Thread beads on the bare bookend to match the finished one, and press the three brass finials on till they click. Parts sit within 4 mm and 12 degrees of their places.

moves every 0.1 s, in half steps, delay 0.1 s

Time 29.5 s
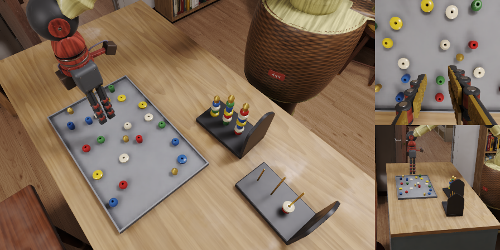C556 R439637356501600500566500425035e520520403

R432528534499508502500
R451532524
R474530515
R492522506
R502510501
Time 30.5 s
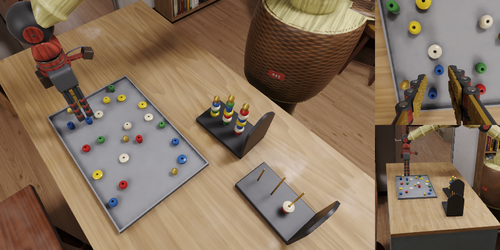C556 R422647365500600500560500420035e510535406

R506496499
R508494499
hold
R506494499
hold
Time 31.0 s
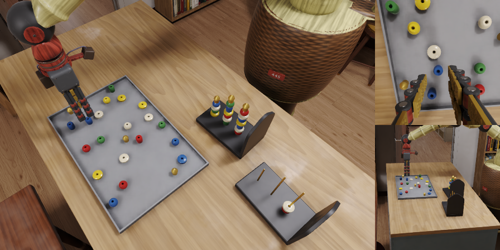C556 R423647365500600500560500420035e510534406

hold
hold
R504508501
R506524502
R507544501
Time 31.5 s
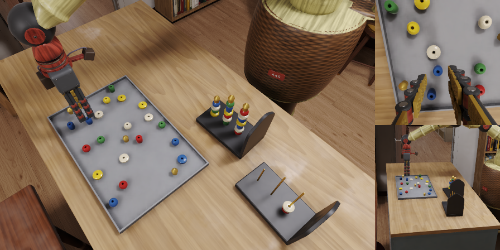C556 R423648364500600500560500420035e510535406

R504550501500500500479
R504544501
R504528501
R504510501
hold
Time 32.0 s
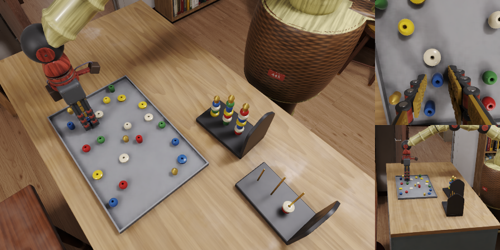C556 R423659364500600500560500420033e508542405

hold
hold
hold
hold
hold
R504484501
